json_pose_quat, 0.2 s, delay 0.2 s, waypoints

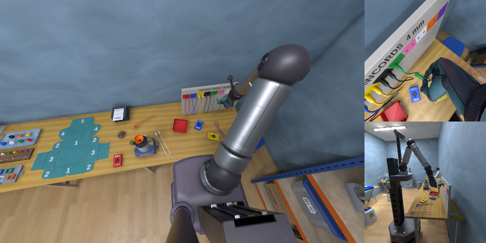R 534 -170 221, 16 60 -78, 31 -78 -54, 0, tips 18 39 106, 19 51 108, 7 46 62, -10 44 56, -22 42 51. Base. Camera 10 146 901, 51 -5 -86, -10 -99 0
{"arm": {"position": [0.534, -0.170, 0.221], "rotation": [0.306, -0.935, -0.125, -0.129], "gripper": 0.000, "thumb": [0.018, 0.039, 0.106], "index": [0.019, 0.051, 0.108], "middle": [0.007, 0.046, 0.062], "ring": [-0.010, 0.044, 0.056], "little": [-0.022, 0.042, 0.051]}, "base": [0.000, 0.000, 0.000]}

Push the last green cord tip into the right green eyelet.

{"arm": {"position": [0.558, -0.171, 0.224], "rotation": [0.311, -0.937, -0.035, -0.154], "thumb": [0.020, 0.054, 0.097], "index": [0.022, 0.037, 0.097], "little": [-0.022, 0.043, 0.051]}}
